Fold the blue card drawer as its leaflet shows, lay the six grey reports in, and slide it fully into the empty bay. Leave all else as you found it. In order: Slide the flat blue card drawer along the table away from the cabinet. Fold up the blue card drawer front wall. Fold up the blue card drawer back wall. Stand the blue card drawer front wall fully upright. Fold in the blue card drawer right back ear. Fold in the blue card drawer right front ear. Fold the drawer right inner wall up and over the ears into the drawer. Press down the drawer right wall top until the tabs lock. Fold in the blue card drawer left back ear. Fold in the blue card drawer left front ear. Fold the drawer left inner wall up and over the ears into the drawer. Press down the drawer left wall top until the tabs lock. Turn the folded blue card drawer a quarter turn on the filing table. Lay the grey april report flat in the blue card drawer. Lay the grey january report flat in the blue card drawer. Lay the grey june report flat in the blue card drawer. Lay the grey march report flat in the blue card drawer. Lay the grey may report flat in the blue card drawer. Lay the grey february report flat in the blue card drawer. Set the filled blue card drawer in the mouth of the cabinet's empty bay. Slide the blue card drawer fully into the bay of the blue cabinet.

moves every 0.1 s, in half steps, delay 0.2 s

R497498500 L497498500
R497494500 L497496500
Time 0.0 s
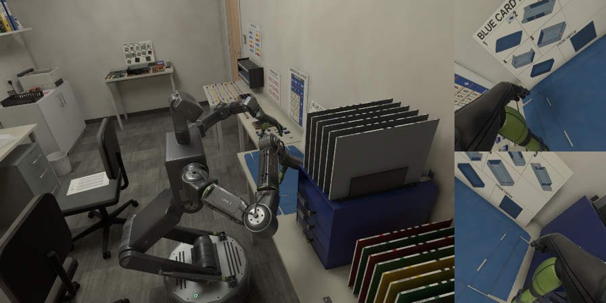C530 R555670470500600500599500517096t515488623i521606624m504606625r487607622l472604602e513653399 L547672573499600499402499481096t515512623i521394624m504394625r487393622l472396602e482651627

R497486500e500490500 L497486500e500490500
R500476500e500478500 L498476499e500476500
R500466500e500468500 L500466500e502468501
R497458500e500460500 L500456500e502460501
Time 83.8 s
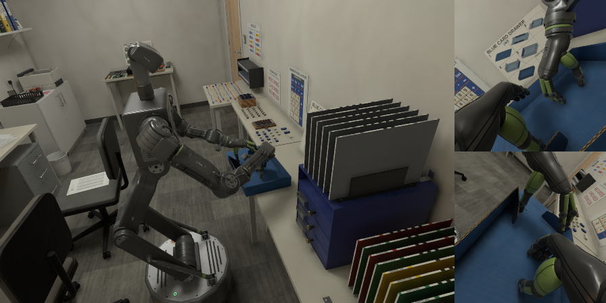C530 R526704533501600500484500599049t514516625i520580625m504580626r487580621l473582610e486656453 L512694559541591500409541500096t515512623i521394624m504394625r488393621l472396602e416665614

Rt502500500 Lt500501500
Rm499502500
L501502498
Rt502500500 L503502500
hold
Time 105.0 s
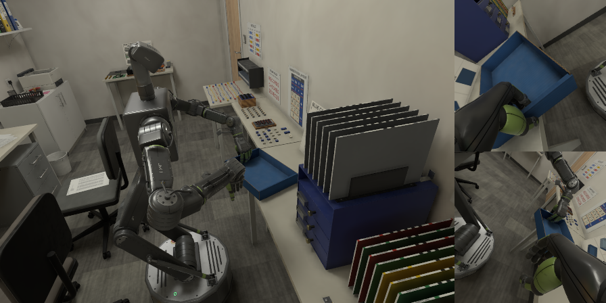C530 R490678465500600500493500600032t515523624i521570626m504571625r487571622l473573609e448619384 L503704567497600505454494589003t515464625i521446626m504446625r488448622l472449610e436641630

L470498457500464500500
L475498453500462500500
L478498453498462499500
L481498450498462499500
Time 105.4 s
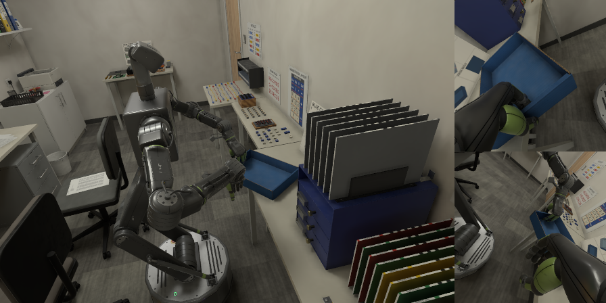C530 R490678465500600500493500600032t515523624i521570626m504571625r487571622l473573609e448619384 L496704557496600504432494573003t515464625i521445626m504446625r488448622l472449610e432645629

L482498448500462500500
L486496446500462500500
L490496447500462500500
L493498447500464500500
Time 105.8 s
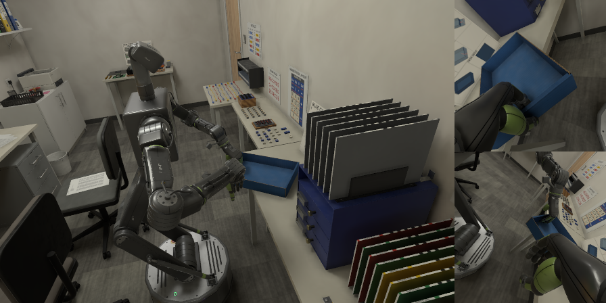C530 R490678465500600500493500600032t515523624i521570626m504571625r487571622l473573609e448619384 L491704546495600503414495551003t515464625i521445626m504446625r488448622l472449610e430655621

L496500446500466500500
L499500449500466500500
L501498450500466500500
L505498451500468500500l501501499e518526425
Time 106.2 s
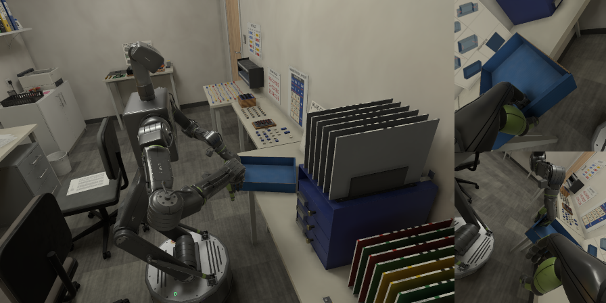C530 R490678465500600500493500600032t515523624i521570626m504571625r487571622l473573609e448619384 L490704534495600501403495525003t515464625i521445626m504446625r488448622l472449610e432667606

L507498452500470500500e519520426
L509498456500470500500e516518427
L508498461500474500500e513512434
L506498476500484500500
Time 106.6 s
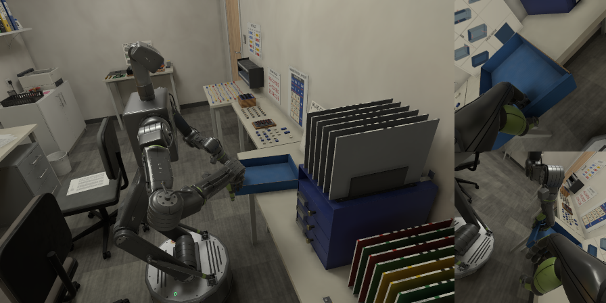C530 R490678464500600500493500600032t515523624i521570626m504571625r487571622l473573609e448619384 L491703522495600500400495500003t515464625i521445626m504446625r488448622l472450609e435673589

hold
hold
L499498502
Lt501485495i499509497m500502499
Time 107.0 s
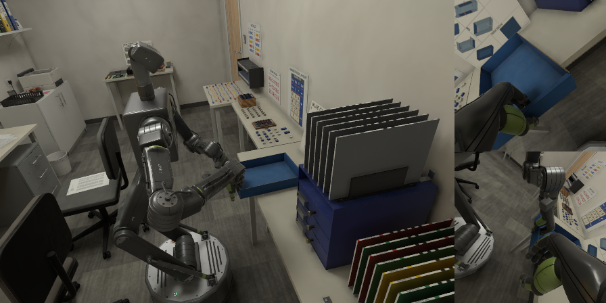C530 R490678464500600500493500600032t515523624i521570626m504571625r487571622l473573609e448620384 L493704517494600499401494488003t515464625i521445626m504446625r488448622l472450609e437675580

L498500499t500495499i500503499m500501500r500501500
Lt500501500i500499500m500499500r500499500l500499500
L499488502t500503500i500497500m500497500r500497500l499498500
L498468503t500505500i500495500m500495500r500495500l499495500
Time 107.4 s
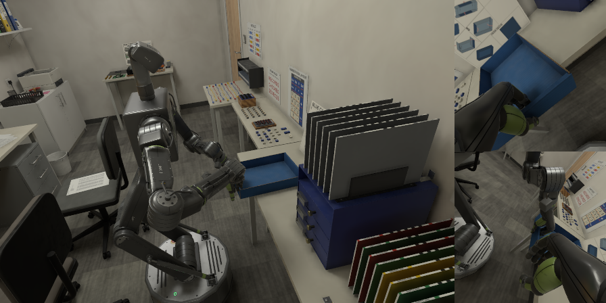C530 R490678465500600500493500600032t515523624i521570626m504571625r487571622l473573609e448620384 L493704516494600499401494488004t515464625i521445626m504446625r488448622l472450609e437675580

L498436503t500512499i500482500m500487500r500487500l499484501
L499412502501500498500t500504499i500494499m500495500r500492500l500490500
L508404506502506497500m500497500r500494499l501492500
L518406509503516492500t500497500l501497500e554472499
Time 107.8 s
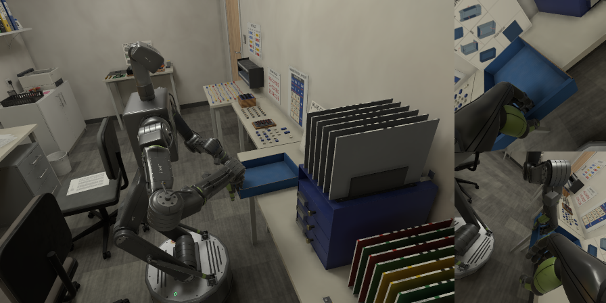C530 R490678465500600500493500600032t515523624i521570626m504571625r487571622l473573609e448620384 L493697517495600499401495488016t515470625i522438627m504440625r488442622l471444609e439674579

L529412515506524489500e559466512
R497498508 L534414519507528485500t500498500l500498500e554462519
R490498533500498500500 L537416518507530485500e558450532
R482498557 L538416519508532483500e571428552
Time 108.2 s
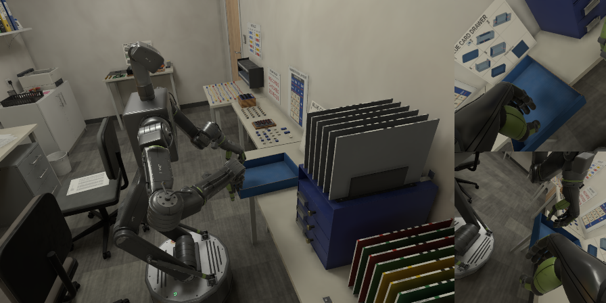C530 R490678464500600500493500600032t515523624i521570626m504571625r487571622l473573609e448620384 L497676518500600502400500499020t515471625i521436625m504437625r488436621l472435609e450668578

R480498565500498500500 L538416519508530483500e571412565
R477498568 L537414518507530485500e558412560
R477498568500498500500 L537416518507530485500e537430544
R477498568500496500500 L537416518507532485500e526444535
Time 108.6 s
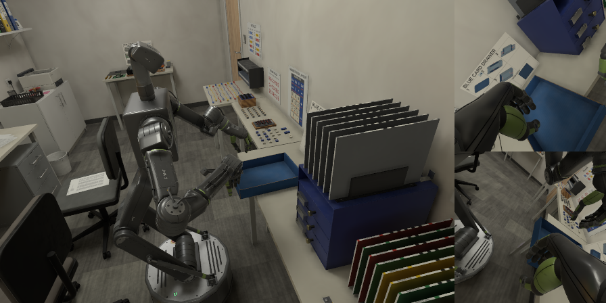C530 R487679474500600500492500600032t515523624i521570626m504571625r487571622l473573609e452631389 L507658522514599506403512522018t515470624i521436625m504437625r488436621l472434609e464653589

R477498568 L538414519507532485500
R479500567 L537414521505530484500
R477500566501498498500 L537416521505530484500
R476498567 L537416521506530482500
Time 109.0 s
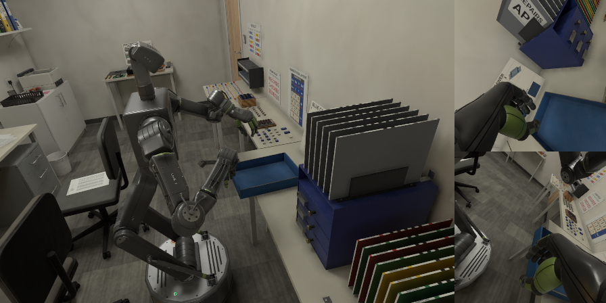C530 R483679489499600500490500600032t515523624i521570626m504571625r487571622l473573609e459644399 L516639526526596507413521546018t515470624i521436625m504437625r488436621l472434609e471639597

R479498567500498500500 L535418520508530483500
R479498567 L538416519507530485500
R478500564500498500500 L538416519507530485500
R478500564500496500500 L537418521505530484500
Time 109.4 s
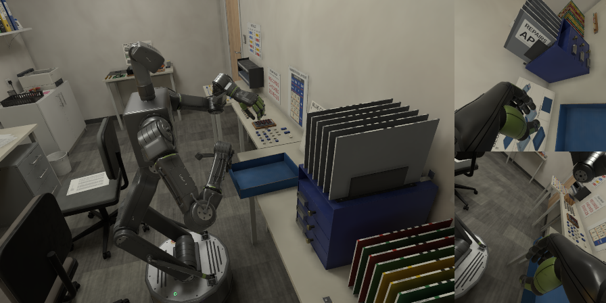C530 R479680504500600500489500599032t515523624i521570626m504571625r487571622l473573609e465655413 L526620530539592504430528565018t515470624i521436625m504437625r488436621l472434609e474628602

R479498567 L537416521505532484500
R479498567501498498500 L537416521508532483500
R478500564 L537416518508530483500
R479500560501498498500 L539416518508530483500
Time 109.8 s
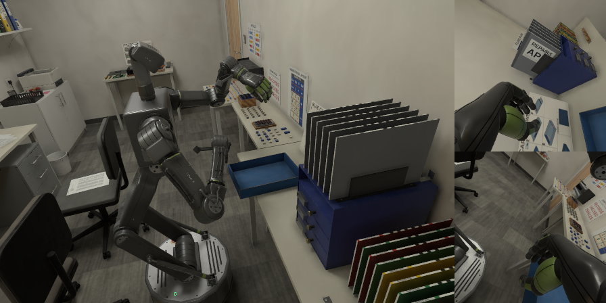C530 R475680519499600500487500599032t515523624i521570626m504571625r487571622l473573609e470661428 L535602534550587497451531581018t515470624i521436625m504437625r488436621l472434609e476618605

R487498536 L539416518506530482500
R494498511 L535422517505528484500
R496498499500500500500 L518452509505518491500
R497498498
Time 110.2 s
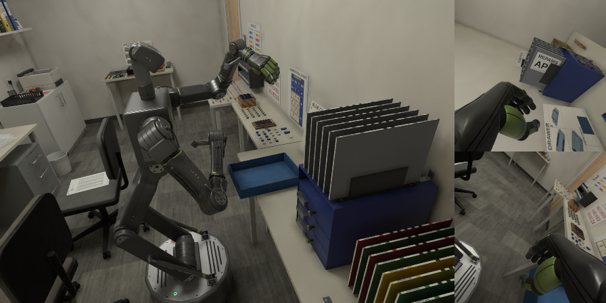C530 R471680531500600500486500599032t515523624i521570626m504571625r487571622l473573609e473665441 L545583538559580488475532592018t515470624i521436625m504437625r488436621l472434609e479606602

L498498499
hold
hold
B501495500
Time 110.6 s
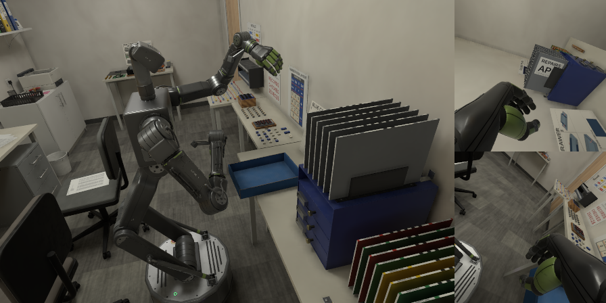C530 R471680531500600500486500599032t515523624i521570626m504571625r487571622l473573609e473665441 L548577540561578485484531594018t515470624i521436625m504437625r488436621l472434609e480602600

B504487500
B507479500
B510470500
B512462500
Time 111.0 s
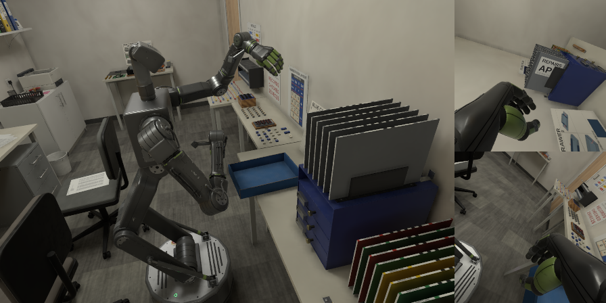C530 R472680528500600499486501599032t515523624i521570626m504571625r487571622l473573609e474665439 L549577538561578485483531594018t515470624i521436625m504437625r488436621l472434609e481602598

B514455500
B516450500
B518445500
B519441500
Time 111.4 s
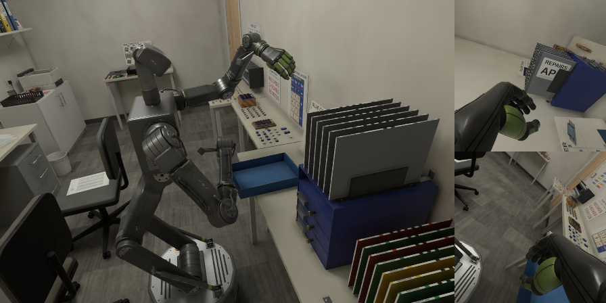C530 R482680511500600500486500599032t515523624i521570626m504571625r487571622l473573609e482665423 L558577520561578485483531594018t515470624i521436625m504437625r488436621l472434609e489602583

B519439500
B519439500
B520438500
B519439500
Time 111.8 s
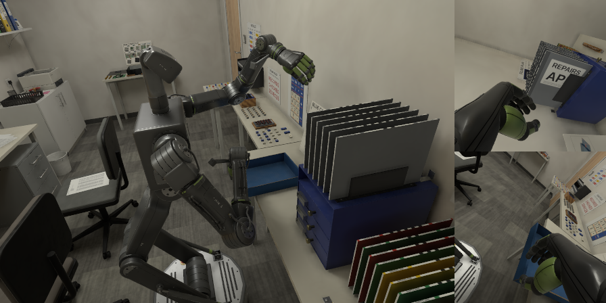C530 R495680486500600500486500599032t515523624i521570626m504571625r487571622l473573609e495665400 L571577495561578485483531594018t515470624i521436625m504437625r488436621l472434609e502602560

B518442500
B517445500
B516451500
B513458499
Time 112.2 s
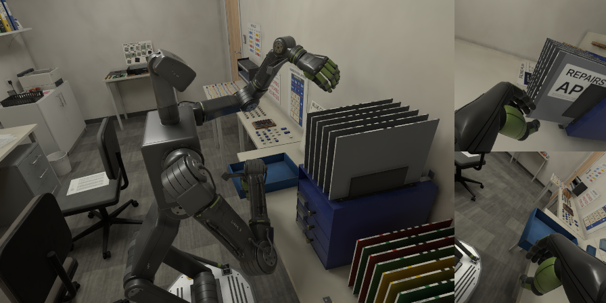C530 R508680462500600500486500599032t515523624i521570626m504571625r487571622l473573609e508665375 L584577471561578485483531594018t515470624i521436625m504437625r488436621l472434609e515602535

B511464500
B509472500
B507480500
B503489500
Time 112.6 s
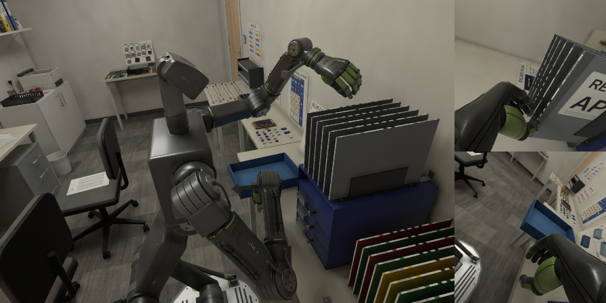C530 R517680445500600500486500599032t515523624i521570626m504571625r487571622l473573609e517665357 L593577454561578485483530594018t515470624i521436625m504437625r488436621l472434609e524602517

hold
hold
hold
hold
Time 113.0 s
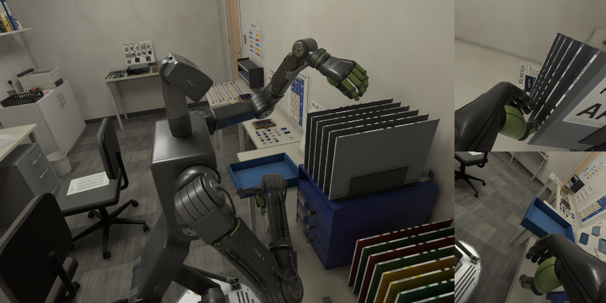C530 R519680441500600500486500599032t515523624i521570626m504571625r487571622l473573609e520665352 L595577450561578485483531594018t515470624i521436625m504437625r488436621l472434609e527602512

hold
hold
hold
hold
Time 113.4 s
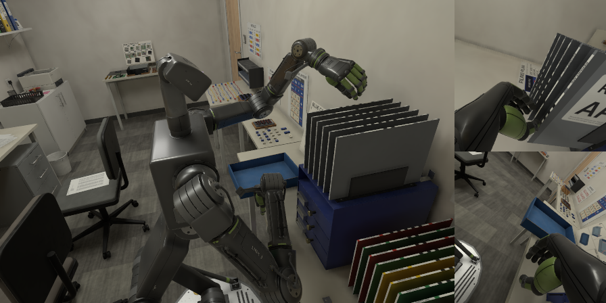C530 R518680442500600500486500599032t515523624i521570626m504571625r487571622l473573609e520665352 L595577451561578485483531594018t515470624i521436625m504437625r488436621l472434609e527602512

hold
hold
L497528498
L497558498500502500500t500499500r500501500l500501500
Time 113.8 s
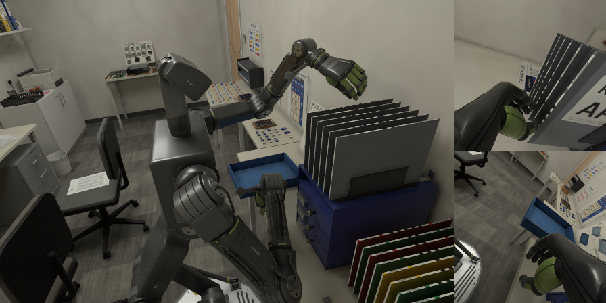C530 R518680442500600500486500599032t515523624i521570626m504571625r487571622l473573609e520665352 L595577451561578485483531594018t515470624i521436625m504437625r488436621l472434609e527602511

L498562499t500495499i499503500m500501500
L498546496t500495500i500505500m500505500r500504500l500505500
L496528495507500501500i500505500r500504500l500505500
L498512496514500501500t499497500i500505500m500505500r500504500l500505500
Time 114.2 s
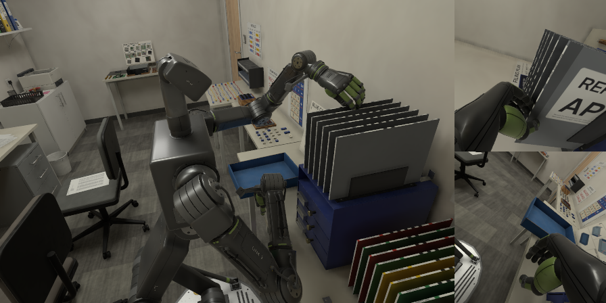C530 R518680442500600500486500599032t515523624i521570626m504571625r487571622l473573609e520665352 L595588450561578485484531594015t516467624i521437625m504437625r488437621l472435609e526610513

L499502494518500503500t499496500i500505500m500505500r500504500l500505500
L498500496519500505500i500506500m500505500r500504500l500505500
L498498496516500502500t500501500i500506500m500505500r500505500l500505500
L497498498513500503500t501497499i500502499m500501499r500501500l500506500
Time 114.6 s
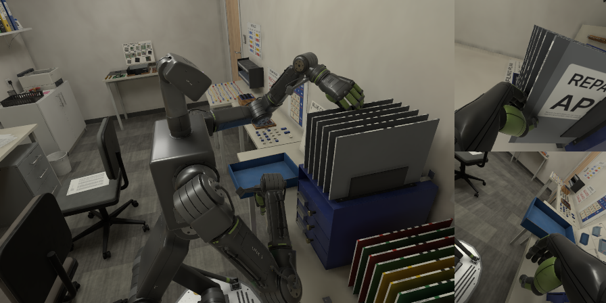C530 R518680442500600500486500599032t515523624i521570626m504571625r487571622l473573609e520665352 L595592450559580493484520597005t515464624i521444626m504444626r488442621l472442609e526609513

L498498499513500503500t501490497i499503498m500501499r500501500
L498498499514500501500t502483494i499505497m500501498r500502499
L498498496514500501500t502482494i499507497m500503499
L498498493513500503500i500509496m501504498
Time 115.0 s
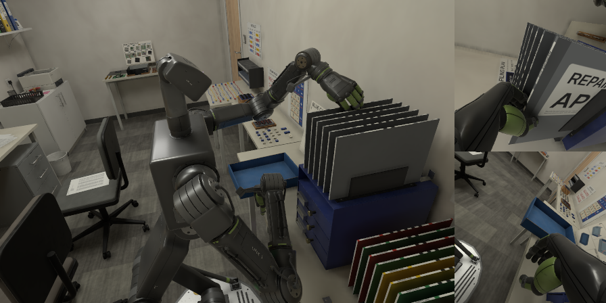C530 R518680442500600500486500599032t515523624i521570626m504571625r487571622l473573609e520665352 L595592450558582502484510598001t515463624i521446625m504446625r487444622l472448609e527604511

hold
L498500493504500501500t501484494
Li499509497
hold
